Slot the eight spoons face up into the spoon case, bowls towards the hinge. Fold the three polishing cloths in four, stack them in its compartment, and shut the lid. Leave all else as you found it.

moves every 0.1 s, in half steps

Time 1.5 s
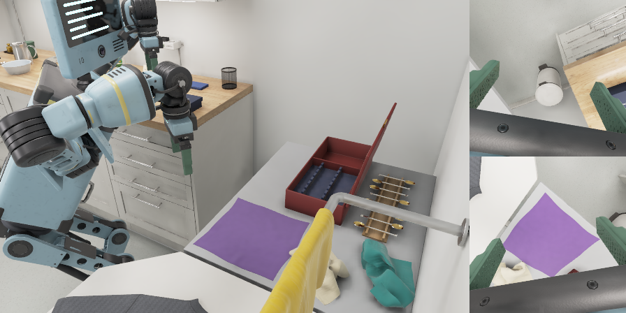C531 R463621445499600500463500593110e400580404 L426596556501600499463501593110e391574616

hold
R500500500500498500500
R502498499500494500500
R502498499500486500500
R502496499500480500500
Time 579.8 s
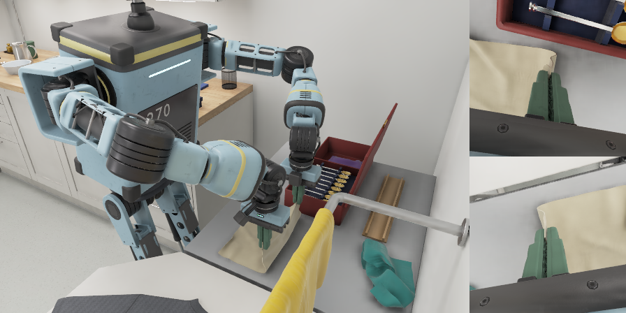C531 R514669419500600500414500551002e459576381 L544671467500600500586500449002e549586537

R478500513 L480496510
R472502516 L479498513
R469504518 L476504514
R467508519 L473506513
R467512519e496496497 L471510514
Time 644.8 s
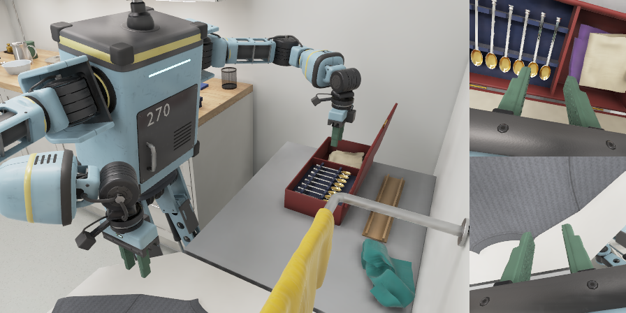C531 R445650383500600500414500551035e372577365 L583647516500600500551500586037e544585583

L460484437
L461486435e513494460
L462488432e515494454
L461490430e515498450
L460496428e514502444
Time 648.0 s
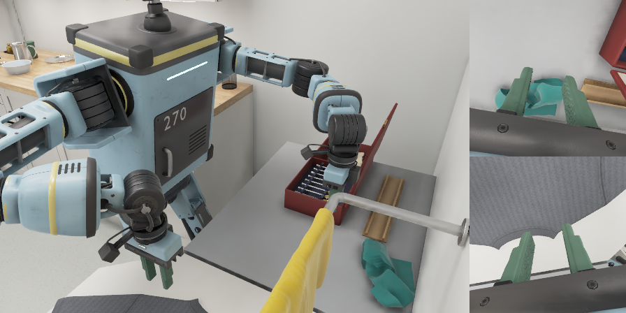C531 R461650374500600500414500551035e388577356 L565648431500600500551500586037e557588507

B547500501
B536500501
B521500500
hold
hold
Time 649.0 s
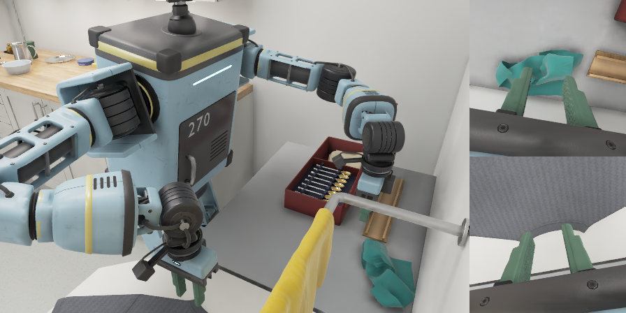C531 R475650365500600500414500551035e402577348 L579648423499600500551500586037e571588499

hold
hold
hold
R504500500500502500500 L499498503
R508500503502506499500 L496496506500502500500
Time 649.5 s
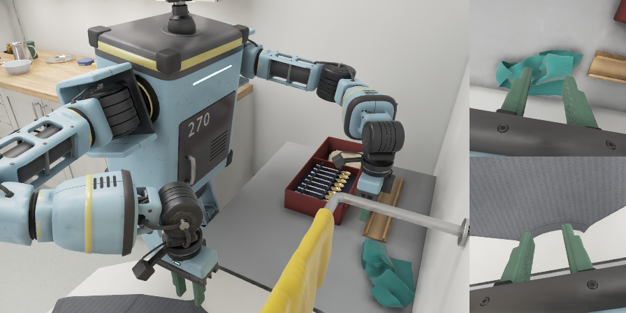C531 R475650365500600500414500551035e402577347 L579648423500600500551500586037e571588499

R515502504502510499500 L494492510500504500500
R520502504503514501500 L491490513500506500500
R527502504504518500500 L490486516500508500500
R534502505506522499500 L487484520500508500500
R537504506506526499500 L485480523500510500500
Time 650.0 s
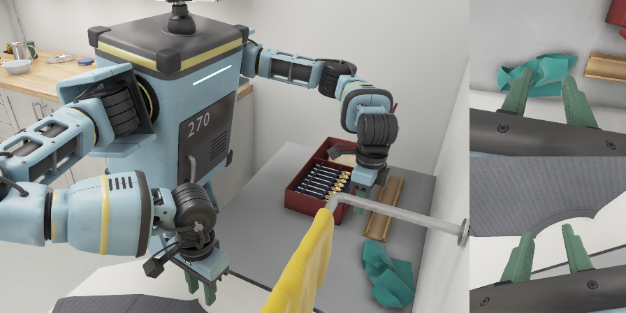C531 R482651367501600504423498564035e409576345 L576644427500600500556500583037e573587503

R541504506506528499500 L485478528500512500500
R544502507505528497500 L485478528501512502500
R544502507505528497500 L484478526501510502500
R544504507506528499500 L482478527500510500500
R544504507508528498500 L482478527500512500500
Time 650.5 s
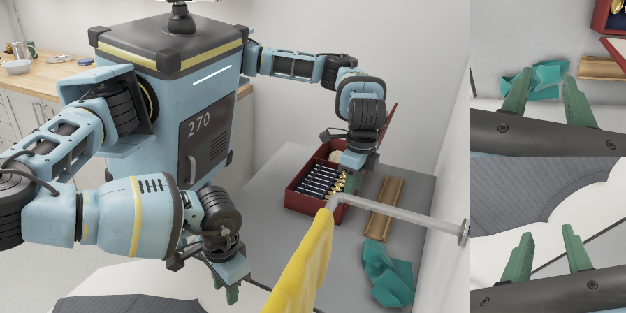C531 R492651368503600508441495580035e421574343 L572639433500600500564500577037e576584511

R542502508508530498500 L486480530500512500500
R542504508506530499500e538492496 L485482532500512500500
R544504507506528499500 L486486534501514502500
R547504508506528499500 L488488535501514502500
R547506510507528496500 L489488537500516500500e505486533
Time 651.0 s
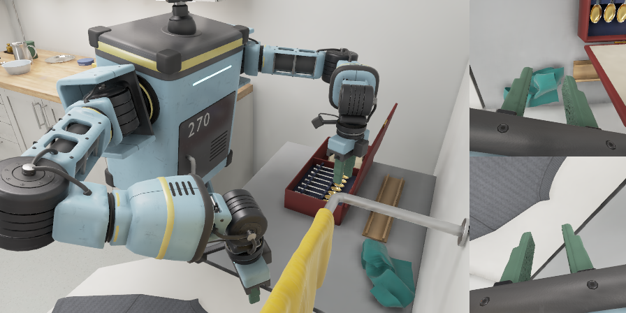C531 R506653371507599514468489594035e432573342 L568633443500600500574500568037e578583519

R547508510507528496500 L491492540500516500500
R550510511508528498500 L493494544500516500500
R551512513508526498503 L494498546503516501500
R553512512509526496500 L494496546501518502500
R551514513510526497500 L493496544500518500500
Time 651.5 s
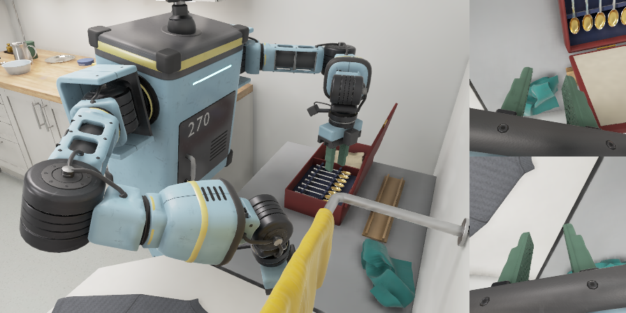C531 R518655374513597518491483598038e443575343 L566632454500600500583500556037e580581531

R552512514508526498500 L493498544500518500500
R554512513507526496500 L494498546501518502500
R554514513510526497500e540506509 L494496546501516502500
R554514513510526497503 L495496543500516500500
R554512513507528496500 L495496540500516500500
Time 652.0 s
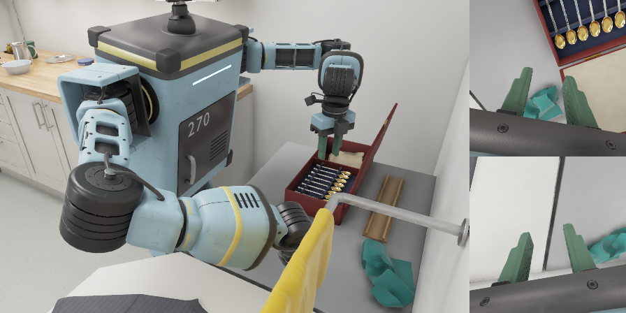C531 R535659378521595523518473595041e455578345 L564631468500600500592500540037e579581543

R551512513508528498500 L495498536500514500500
R553514512510526497500 L496498531500512500500
R553514512509526496500 L496498524500508500500
R551514513507524496500 L497500517501506502500
R549512513506524495500 L498500510
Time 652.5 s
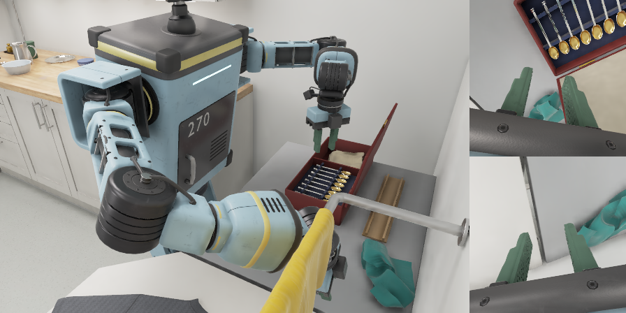C531 R548663381528593524538466586041e465582349 L563630475500600500595500531037e578581551

R546514515506522495500 L500500504500502500500
R545514513504520494500e532506515
R543514514504520494500e530504516
R539514516503518492500e528508515
R539514516503518492500e526510516
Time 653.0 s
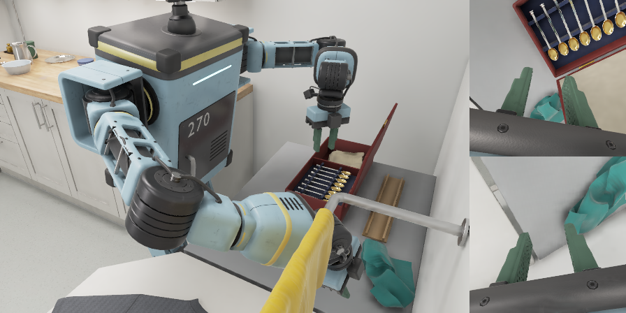C531 R561667386539590522554459574041e473585353 L563630476500600500596500529037e578581551

R538516517503518492500e527512518
R538514514501518493500e528510520
R538514514501516493500e528510520
R534516514502516495500
R530514512502514495500
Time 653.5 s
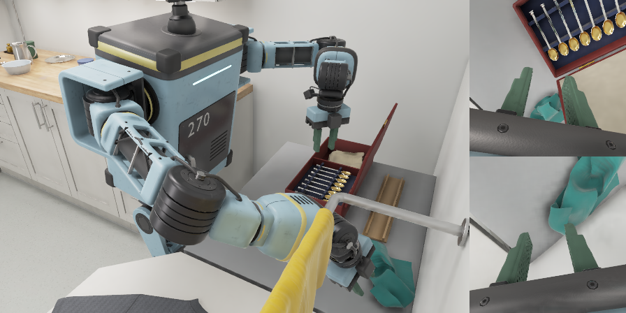C531 R572672390547587516563454563041e481588359 L563630476500600500596500529037e578581551

R527508509502512495500
R521506510502510495500
R514506506501506497500
R509504504501504497500
hold
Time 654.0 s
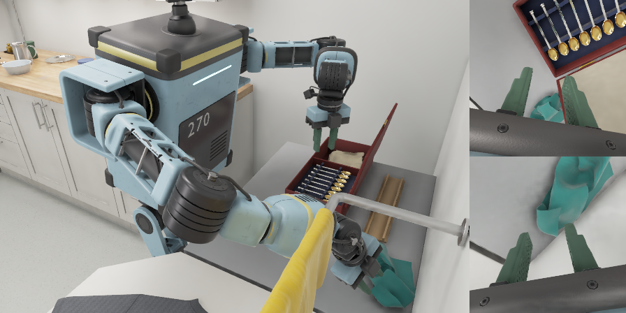C531 R577673392551585514566451557041e484591362 L563630476500600500596500529037e578581551

hold
hold
hold
R502502499
R503504501
R504508504
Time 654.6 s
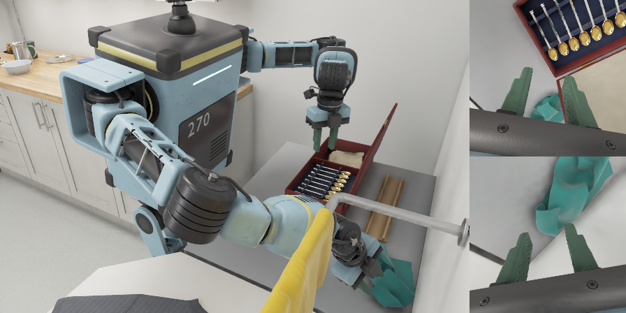C531 R577674392552584513566451557041e485591362 L563630476500600500596500529037e578581551

R505508506
R506510508
R508512507
R508512507
R505510506
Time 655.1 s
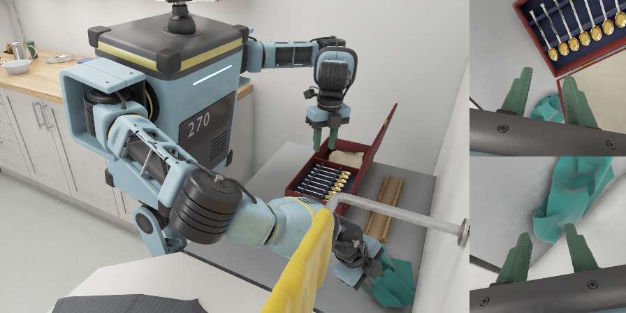C531 R579677394552584513566451557041e487593364 L563630476500600500596500529037e578581551

R504506504
R504504503
hold
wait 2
R500502500
R503504501
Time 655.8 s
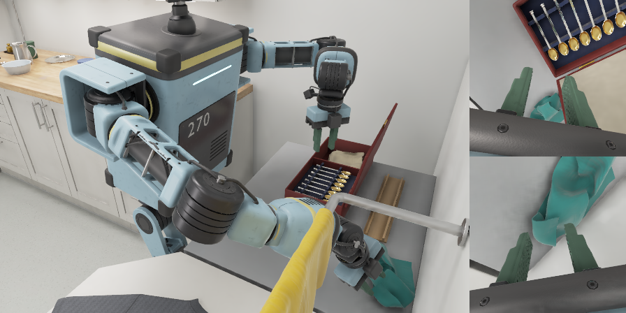C531 R580678395552584513566451557041e487594365 L563630476500600500596500529037e578581551

R505508502
R508510503
R508514503
R508514503
R508512503
